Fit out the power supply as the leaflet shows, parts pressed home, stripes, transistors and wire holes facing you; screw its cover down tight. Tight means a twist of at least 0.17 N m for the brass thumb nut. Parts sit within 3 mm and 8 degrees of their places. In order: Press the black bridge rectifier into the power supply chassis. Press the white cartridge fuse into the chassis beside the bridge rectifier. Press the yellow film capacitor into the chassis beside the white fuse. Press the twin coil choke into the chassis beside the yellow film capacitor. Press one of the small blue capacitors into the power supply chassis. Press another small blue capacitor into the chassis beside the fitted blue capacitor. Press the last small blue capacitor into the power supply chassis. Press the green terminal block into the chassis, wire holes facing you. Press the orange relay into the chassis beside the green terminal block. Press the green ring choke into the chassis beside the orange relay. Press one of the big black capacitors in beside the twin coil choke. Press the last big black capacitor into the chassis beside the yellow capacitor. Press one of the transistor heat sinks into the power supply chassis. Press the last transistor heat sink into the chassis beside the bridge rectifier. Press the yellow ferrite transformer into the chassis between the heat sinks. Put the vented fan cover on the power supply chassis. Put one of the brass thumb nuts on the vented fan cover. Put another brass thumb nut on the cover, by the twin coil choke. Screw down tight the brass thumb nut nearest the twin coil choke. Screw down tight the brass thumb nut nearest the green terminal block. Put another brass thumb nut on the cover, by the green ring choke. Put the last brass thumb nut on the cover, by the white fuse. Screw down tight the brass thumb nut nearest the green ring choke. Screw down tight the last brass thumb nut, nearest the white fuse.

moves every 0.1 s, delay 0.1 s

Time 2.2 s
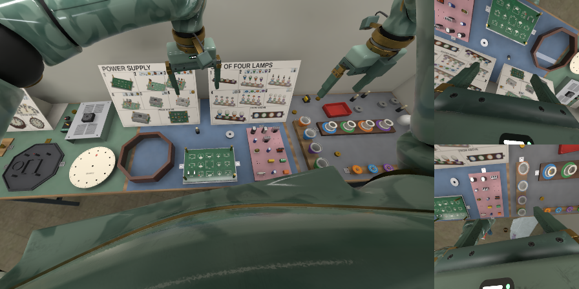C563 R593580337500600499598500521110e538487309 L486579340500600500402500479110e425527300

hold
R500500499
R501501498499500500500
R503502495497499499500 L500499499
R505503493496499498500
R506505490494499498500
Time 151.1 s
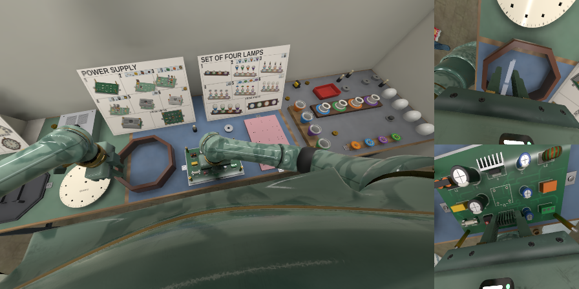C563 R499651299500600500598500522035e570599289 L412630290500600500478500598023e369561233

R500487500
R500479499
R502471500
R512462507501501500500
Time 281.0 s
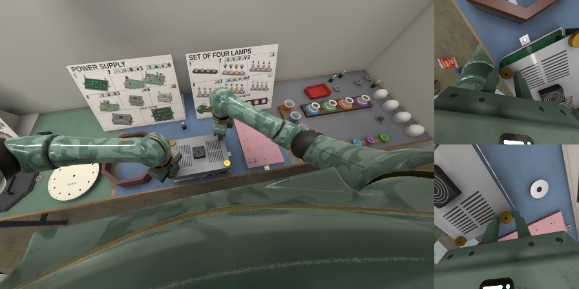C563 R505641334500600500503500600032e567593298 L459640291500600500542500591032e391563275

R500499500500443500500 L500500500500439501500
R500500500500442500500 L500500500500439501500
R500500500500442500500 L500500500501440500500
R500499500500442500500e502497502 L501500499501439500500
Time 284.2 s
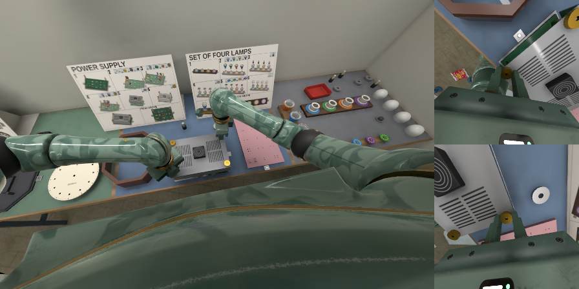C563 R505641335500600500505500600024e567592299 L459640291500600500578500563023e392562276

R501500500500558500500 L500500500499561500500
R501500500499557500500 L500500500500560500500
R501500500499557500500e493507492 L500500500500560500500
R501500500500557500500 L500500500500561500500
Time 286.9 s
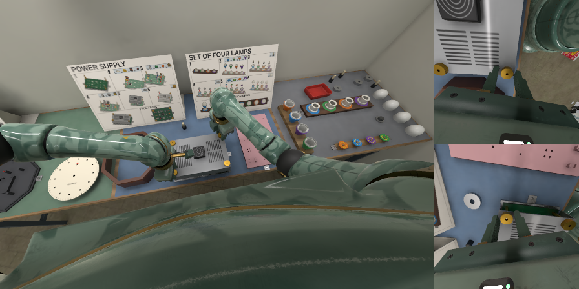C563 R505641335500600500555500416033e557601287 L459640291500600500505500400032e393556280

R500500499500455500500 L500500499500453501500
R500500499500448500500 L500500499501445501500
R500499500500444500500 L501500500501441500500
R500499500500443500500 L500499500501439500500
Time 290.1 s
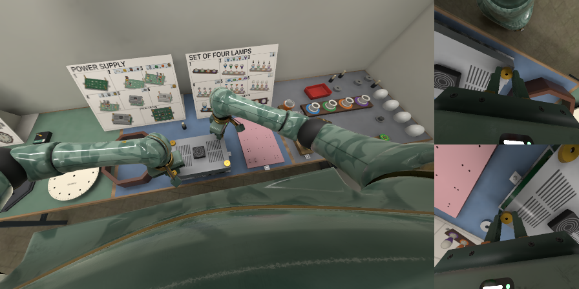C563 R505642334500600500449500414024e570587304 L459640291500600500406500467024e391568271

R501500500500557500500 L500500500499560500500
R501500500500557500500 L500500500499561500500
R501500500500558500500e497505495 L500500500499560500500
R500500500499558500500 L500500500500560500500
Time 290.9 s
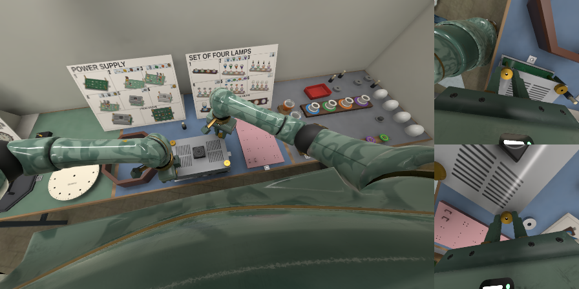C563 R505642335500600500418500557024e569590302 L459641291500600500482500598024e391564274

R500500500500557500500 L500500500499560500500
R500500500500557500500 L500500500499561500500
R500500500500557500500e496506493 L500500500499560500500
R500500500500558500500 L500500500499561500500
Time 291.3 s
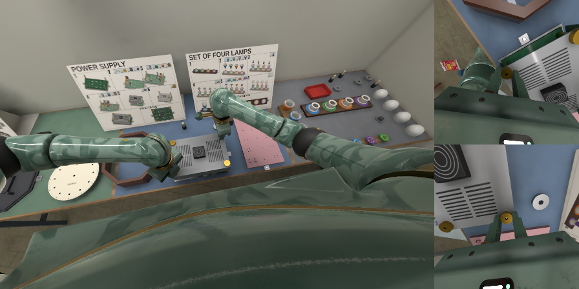C563 R505642335500600500486500599024e568592300 L459641291500600500564500577024e392562276

R500500500500558501500 L500500500500560500500
R500500500500558501500 L500500500500561500500
R500500500499557501500 L500500500500560500500
R500500500499557500500e493507491 L500500500499561500500
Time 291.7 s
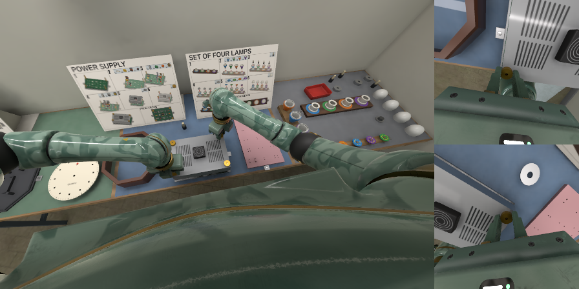C563 R505642335500600501564499577024e566594297 L459641291500600500600500501024e392560277

R501500500499557500500 L500500500499560500500
R501500500500557500500 L500500500500560500500
R501501500500557500500 L500500500500560500500
R501501500500557500500 L500500500500559500500
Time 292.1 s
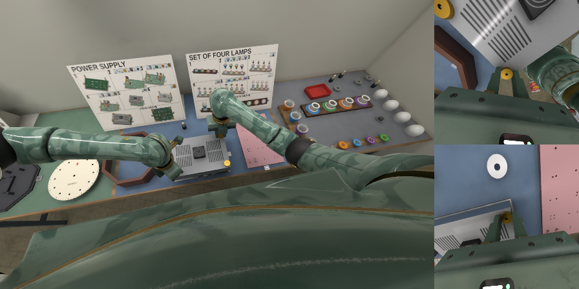C563 R505642335500600500600500506024e563597294 L459641291500600500566500425024e393558279

R501501500500558500500e490508488 L500500500499554500500
R501501500500556500500 L500500500499544500500
R501501500500551500500 L500500500500526500500
R501501500500542500500 L500499500500510500500
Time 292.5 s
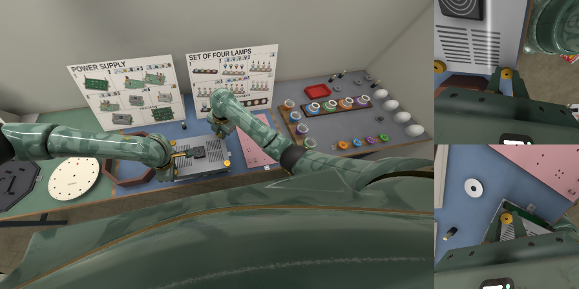C563 R504642335500600500573500432024e559599290 L459641291500600500501500400024e393556281

R501501500500525500500
hold
hold
hold
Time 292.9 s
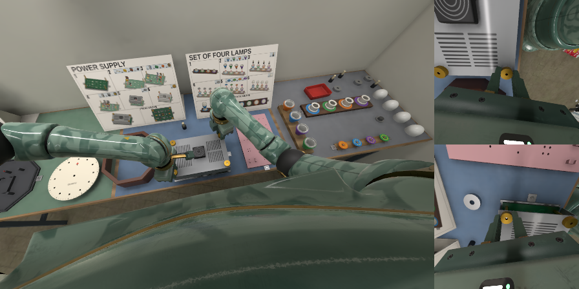C563 R504642335500600500549500413024e557601287 L459641291500600500497500400024e393556281

R500500500500500500500
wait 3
R501500500500497500510 L500499500500498500510
R501501500500493500508 L500499500500494500508
R501500500500480500500 L500500500500481500500
R500500500500465500500 L500500499500466500500
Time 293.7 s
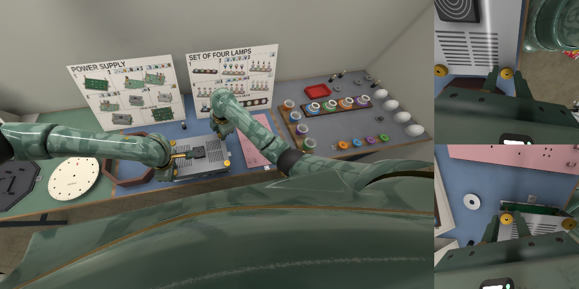C563 R505642335500600500552500415032e557601287 L459641291500600500501500400033e393556280

R500499499500452500500 L500500499500453500500
R500500499500443500500 L500500499500445500500
R500499500500440500500 L500500500501442500500
R500500500500439500500 L501500500501441500500
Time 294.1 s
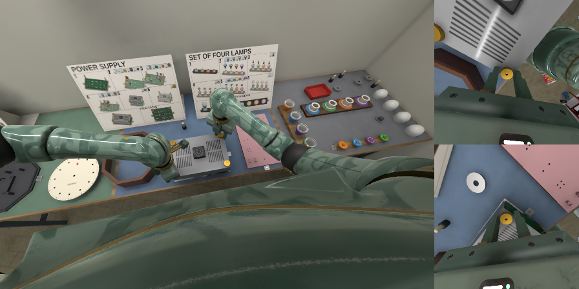C563 R505642334500600500593500463032e561598291 L458641291500600500559500419032e393557279

R500499500500439500500 L501500499500440500500
R500499500500440501500 L500500499500441500500
R500499500500439500500 L500499500500441501500
R500500499500439500500 L500499500500440501500
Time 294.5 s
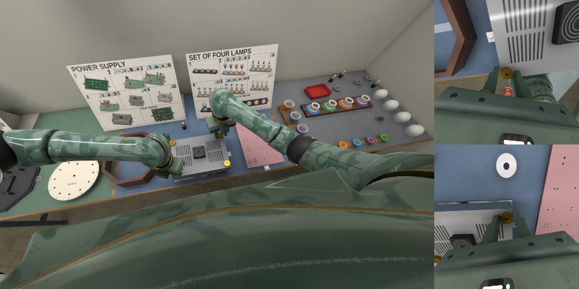C563 R505642335500600500588500547032e565595295 L459641291501600500600499491032e392560278

R500500499500440500500 L500500499501441500500
R500499500500439500500e504496505 L500500499501441500500
R500499500500439500500 L500500500501441500500
R501500500500439500500 L500500500500440501500
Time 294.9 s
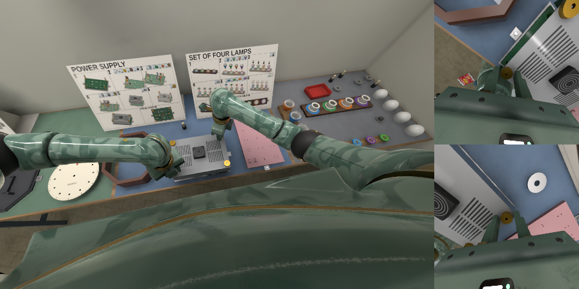C563 R504642335500600500521500598032e567593299 L459641291500600500572499569032e392561276

R501500500500439500500 L501499500500441500500
R500499500500440500500 L501499500500441500500
R500499499501439500500 L500500499500441500500
R500499500501440500500e502497502 L500500499501441500500
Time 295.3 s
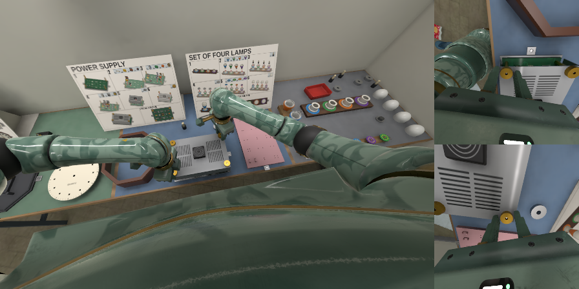C563 R505642335500600500437501578032e568590301 L459640291500600500495500600032e391563275

R500500500500439500500 L500500499501440501500
R499500499500439500500 L500500500500441500500
R500500499500439500500 L500500500500441500500
R500499500500440500500 L500500500500441500500
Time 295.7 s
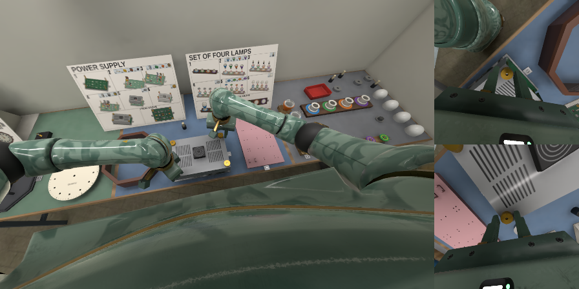C563 R505642335500600500400500502032e569589303 L459641291500600500421500561032e391565273

R500499500500440500500 L500500499501441500500
R500500500500441500500e502499501 L500499499501443500500
R500500500500446500500 L500499499500448500500
R500500499500456500482 L500500500500457500482
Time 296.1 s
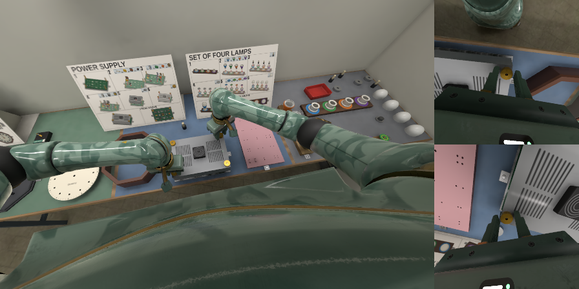C563 R505642335501600500434500425032e570587304 L459641291500600500402500482032e391567272

R501499500500475500500 L500500500500475500500
R501499500500495501500 L500500500500496500500
R501499500500515501500 L500500500500516500500
R501499500500530500500 L500500500500533500500
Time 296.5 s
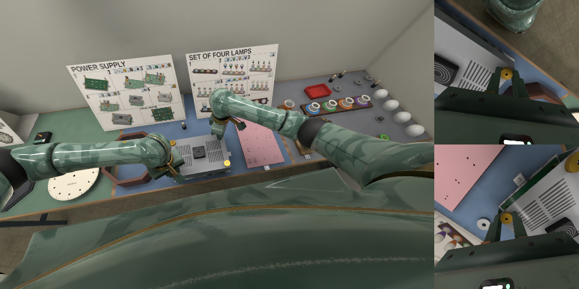C563 R505642334500600500468500405024e570586305 L459641291500600500415500447024e391568271

R501499500500543500500 L500500500500547500500
R501499500499552500500e498504496 L500500500500556500500
R501499500499556500500 L500500500500560500500
R501499500500557500500 L500500500500561500500
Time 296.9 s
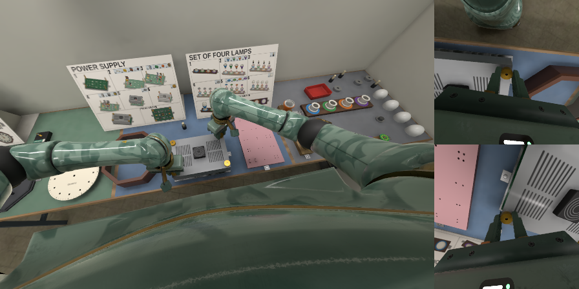C563 R505642335500600500423500436024e570587304 L459641291500600500400500505024e391567272

R501499500500556500500 L500500500499561500500
R501499500500557500500 L500500500499562500500
R500500500500556500500e497506495 L500500500500561500500
R500500500499556500500 L500500500500561500500
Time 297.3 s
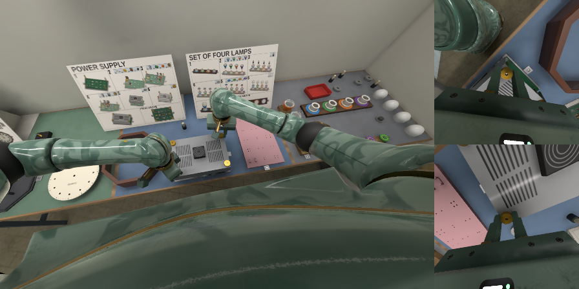C563 R505642335500600500401500513024e570589303 L459641291500600500440500580024e391565274

R500500500499556500500 L500500500500560500500
R501500500500556500500 L501500500499561500500
R501500500500556500500e497505494 L501500500499561500500
R500500500500556500500 L501500500499560500500
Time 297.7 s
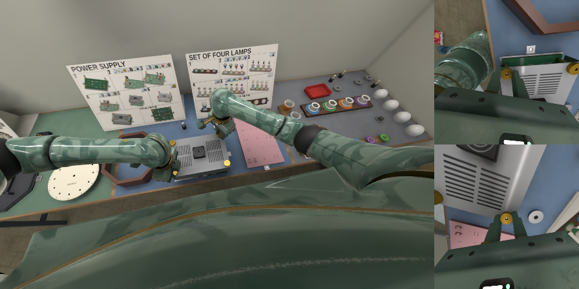C563 R505642335500600500441500580024e569590301 L459641291500600500523500597024e391563275

R500500500500556500500 L500500500500553500500
R500500500500555500500 L500500500500547500500
R500500500500549500500e496506494 L500500500499539500500
R500500500500543500500 L500500500499534500500
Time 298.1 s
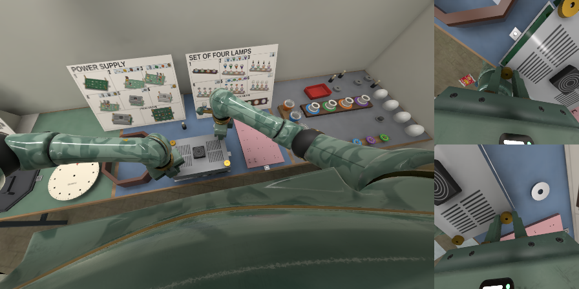C563 R505642335500600500516500599024e567592299 L459641291500600500585500553024e392561277

R500500500500537500500 L500500500500532500500
R501500500500533501500 L500500500500532500500
R501500500500532501500 L500500500500532500500
R501500500499531500500 L500500500500531500500
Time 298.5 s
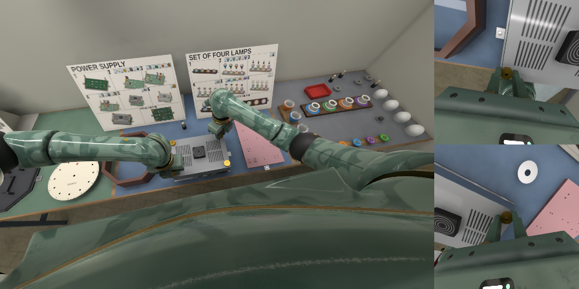C563 R505642335500600501566499575024e566594297 L459641291500600500600500508024e392560278

R501500500499523500500 L500499499500524500500
R500500500501492500500 L500500500500492500500
hold
R501500500500491500500 L500500500500490500500
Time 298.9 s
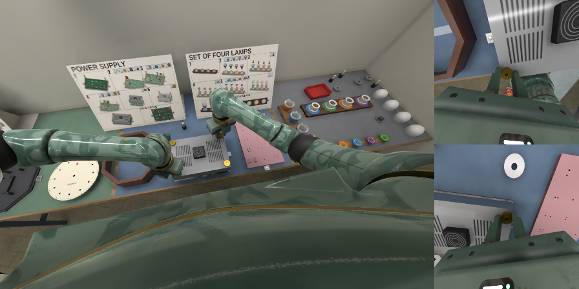C563 R505642334500600500582500558024e565595296 L459641291500600500599500484023e392559278

hold
hold
L500499500500511501500
L500498500500524501500
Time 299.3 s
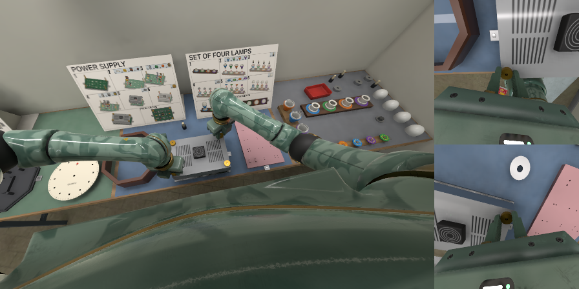C563 R505642335500600501577500564024e566594297 L459641291500600500600500492023e392560278

L500498500500530501500
L500498500500529500500
L500498500500523500500
R500500500 L500500500500497500500
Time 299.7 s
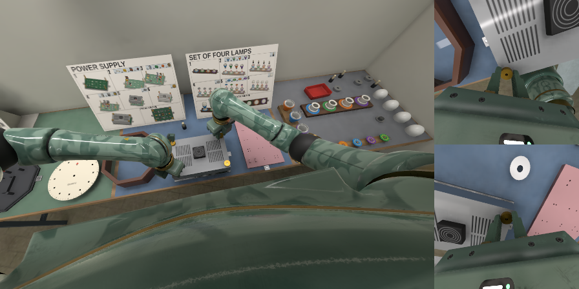C563 R505642334500600501577500564024e566594296 L459641291500600500591500458024e393559279

hold
hold
hold
hold
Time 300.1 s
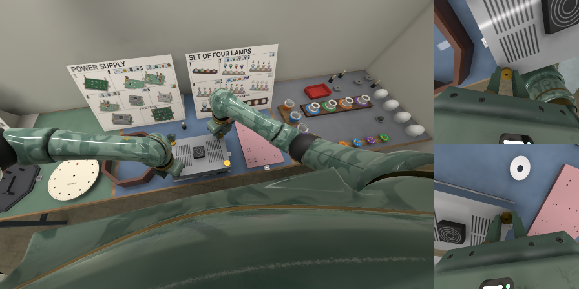C563 R504642335500600500577500564024e566594297 L459641291500600500592500460023e393559279

R501499500500512500500 L500499499500511500500
R501498500499525500500 L500498499500524500500
R501498500499531500500 L500498500500531500500
R501498500500532500500 L500498500500532501500
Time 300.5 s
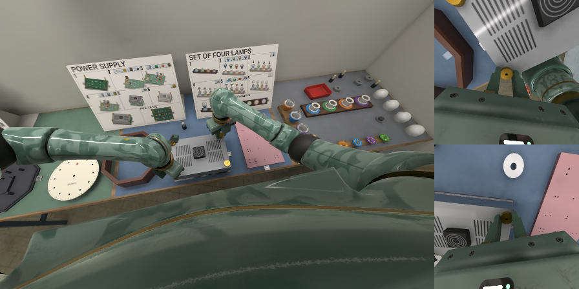C563 R505642334500600500589500546024e565595296 L459641291500600500581500442024e393558279

R501498501500532500500 L500498500500531501500
R501499501500532500500 L500498500500529500500
R501499501500532500500 L500499500500519500500
R501499500501530500500 L500499500500508500500
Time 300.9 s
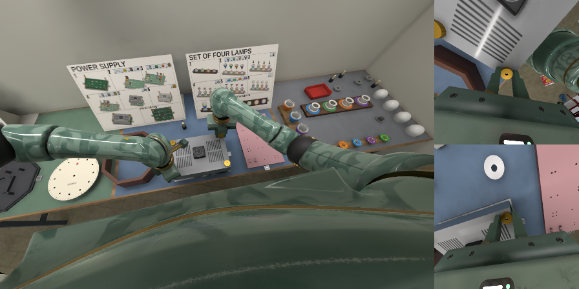C563 R505642334500600499600500503024e564596295 L459641291500600500551500414024e393557280

R501499500500520500500
hold
hold
hold
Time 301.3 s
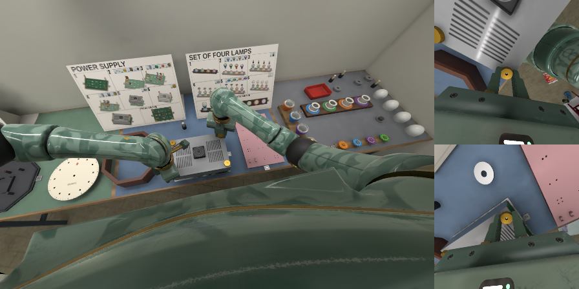C563 R505642334500600499598500480024e564596294 L459641291500600500548500412023e393557280

R501499500501500499512 L500499500500500500512
hold
R501499500500500500500
Re498502498 L500499499
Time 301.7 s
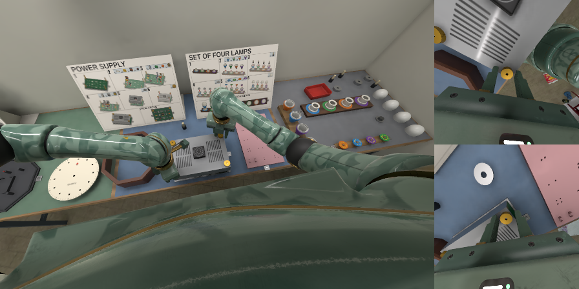C563 R505641335500600500598500480036e563596294 L459640291500600500548500413035e393556280

R500496500 L500496499
R500491499 L500491499
R500487500500500500514 L501487500500500500515
R500485500 L501485500
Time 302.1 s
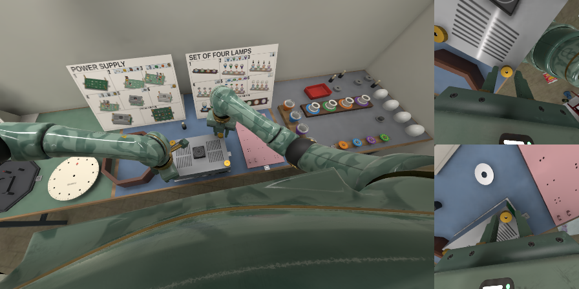C563 R505639335500600500598500480036e563597294 L459638291500600500548500413036e393555280

R505478496500497500532 L497479499500499500521
R513466490500493500500e522486514 L491469498500496500500
R525461481500485500500e544474522 L480463496500487500500
R541466471500477499500e560469517 L467465493500477500500
